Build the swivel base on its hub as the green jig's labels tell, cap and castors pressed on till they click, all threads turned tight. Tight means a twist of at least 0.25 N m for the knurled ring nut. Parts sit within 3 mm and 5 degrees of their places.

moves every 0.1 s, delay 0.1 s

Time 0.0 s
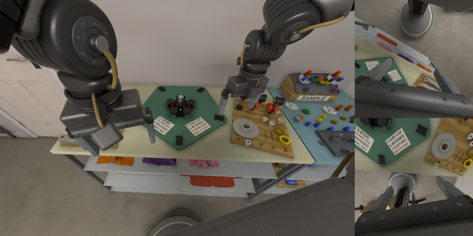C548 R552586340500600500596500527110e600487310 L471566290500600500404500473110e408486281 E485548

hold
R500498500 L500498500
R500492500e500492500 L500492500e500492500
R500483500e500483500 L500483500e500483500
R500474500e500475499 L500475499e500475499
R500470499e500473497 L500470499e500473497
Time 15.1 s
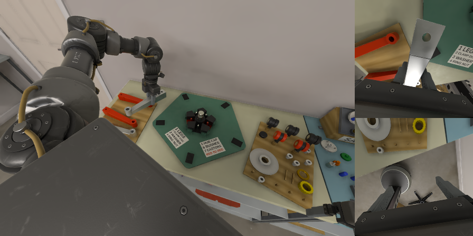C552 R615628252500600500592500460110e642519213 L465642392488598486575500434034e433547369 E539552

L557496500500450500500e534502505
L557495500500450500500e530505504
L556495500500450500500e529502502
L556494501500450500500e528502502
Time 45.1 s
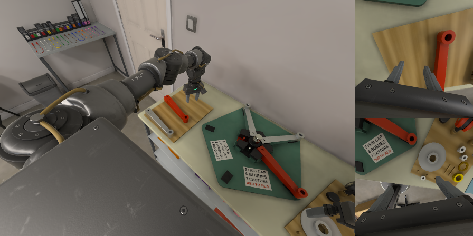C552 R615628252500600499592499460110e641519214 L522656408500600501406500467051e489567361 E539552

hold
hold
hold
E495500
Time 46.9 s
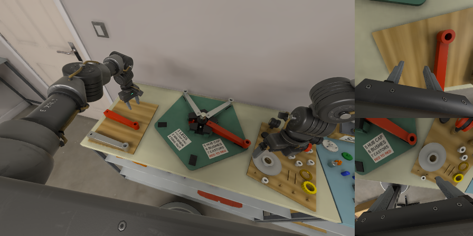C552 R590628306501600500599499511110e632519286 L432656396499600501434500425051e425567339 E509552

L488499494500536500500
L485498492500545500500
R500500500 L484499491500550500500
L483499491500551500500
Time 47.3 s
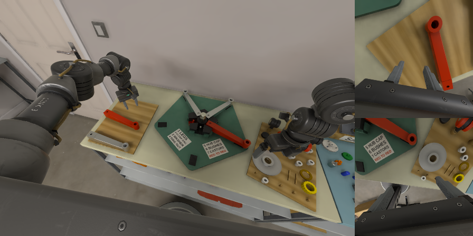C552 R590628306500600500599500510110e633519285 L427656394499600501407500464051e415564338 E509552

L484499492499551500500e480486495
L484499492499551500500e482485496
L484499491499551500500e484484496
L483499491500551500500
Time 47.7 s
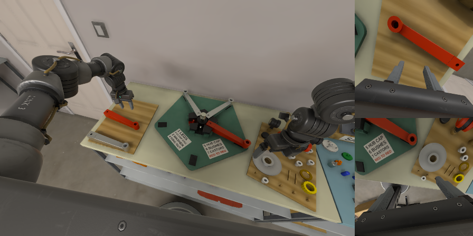C552 R590628306500600500599500510110e633519285 L421655391500600501404500529051e408559336 E509552

L483498491500551500500
L483500491500551500500e484492496
L484500492500551500500e484496494
L483500492500551500500e484497495
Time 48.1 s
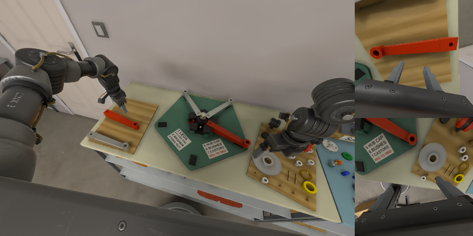C552 R590629306500600500599500511110e633519285 L415655388500600500443500582051e401555334 E509552

L484500492500552500500e484500494
L483501491500552500500e484500493
L485504491500550500500e486502494
L485507492500545501500e489503494
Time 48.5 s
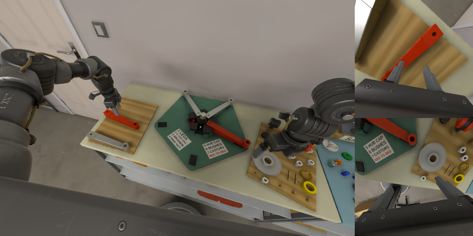C552 R590629306500600500599500511110e633519285 L409656384501600500506500600051e395555332 E509552

L490512495500531501500e495509497
L495515498500517500500e499513498
L498513499500506500500e502510501
L500506500500502500500e502504501
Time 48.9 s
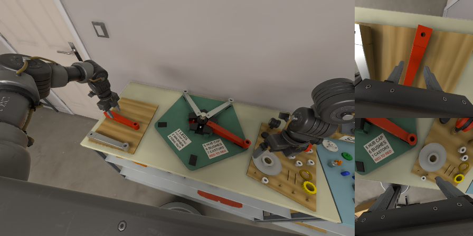C552 R590629306500600500599500511110e633519285 L405660383500600500542500591051e394559331 E509552

hold
hold
hold
L500515501500501500500
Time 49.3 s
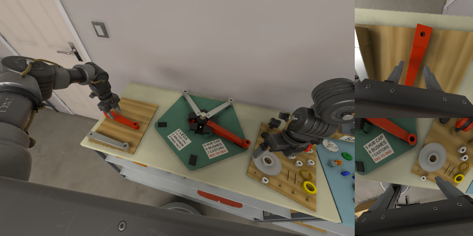C552 R590629306500600500599500510110e633519285 L405661383500600500543500590051e395559331 E509552

L500529501
L500536501500501500500
L500530501
L499518500
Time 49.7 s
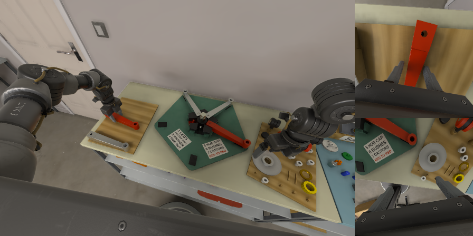C552 R590629306500600500599500511110e633519285 L405672383500600500544500590051e399567332 E509552

L500509499
hold
hold
hold
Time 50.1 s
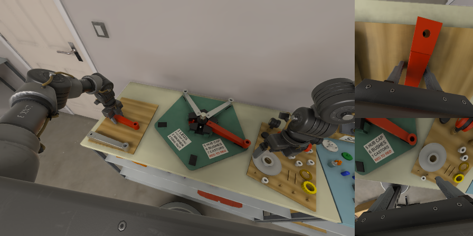C552 R590628306500600500599500511110e633519285 L405674383500600500544500590051e400569332 E509552

L500500500500500500471
hold
hold
hold
hold
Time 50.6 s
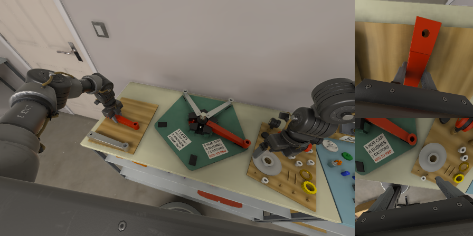C552 R590629306500600500599500510110e633519285 L405674383500600500544500590034e400569332 E509552

hold
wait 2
L507489499500506500500
L518479498500514500500
L536474497500528500500
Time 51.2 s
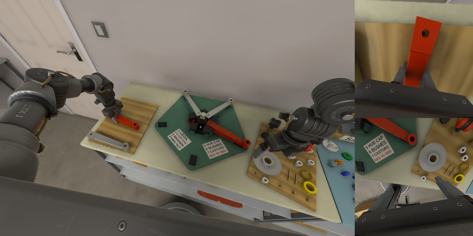C552 R590628306500600500599500511110e633519285 L408671383500600500550500586034e399566332 E509552

L552478494500539500500e512481509
L562483493499547500500
L565486494499549500500
L563488494499549500500e533491512
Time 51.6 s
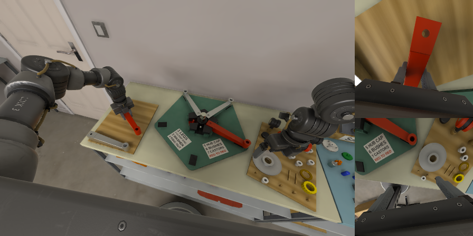C552 R590628306500600500599500510110e633519285 L428665381499600500589501546034e406559336 E509552

L564489494500549499500
L563489493500548499500
L564488493499548499500e543490509
L563488493499548500500e544495507
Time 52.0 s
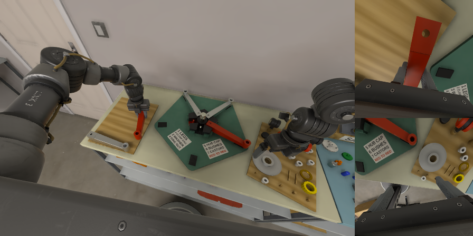C552 R590628306500600500599500511110e633519285 L453661379500600500599500484034e421556340 E509552

L563489493499548500500e548493505
L563489494500549500500e549495503
L563488494500549500500e552493500
L563488493500549500500e553496498
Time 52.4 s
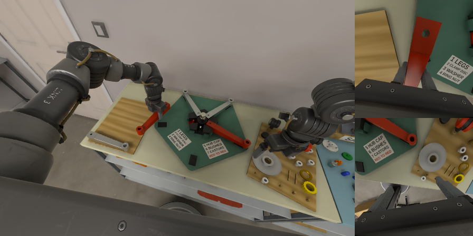C552 R590629306500600500599500511110e633519285 L476657376499600499569500428034e439554341 E509552

L562490493500548500500e554497494
L560495493500546500500e555503492
L554501495500541500500e552511489
L536509496500528500500e538515491
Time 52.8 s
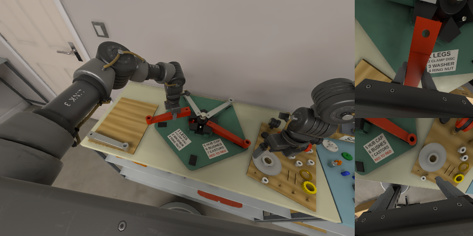C552 R590629306500600500599500510110e632519285 L499655374499600500516500401034e459555338 E509552

L517515498500513500500e522515493
L502513500
hold
hold
